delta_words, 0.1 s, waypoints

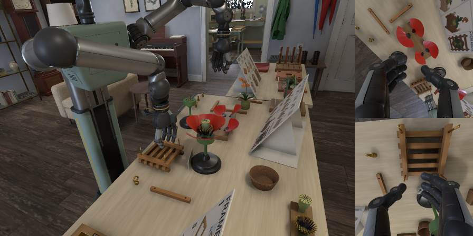R -84 475 687, -1 100 3, 43 -2 90, 31, tips 0 -25 144, 23 23 146, 0 23 146, -23 24 146. L 199 283 998, 0 100 1, 42 1 -91, 30, tips 0 25 145, 23 -23 147, 0 -23 147, -23 -23 147. Base. Camera 607, -3 48 88, 100 7 0

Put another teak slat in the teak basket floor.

R right 9 down 9 near 85 tipaway 1 cw 3 open 1t500500500i500501500m500500500r500500500 L right 0 tipaway 0 open 1t500501500i500501500m500501500r500501500 B500500500
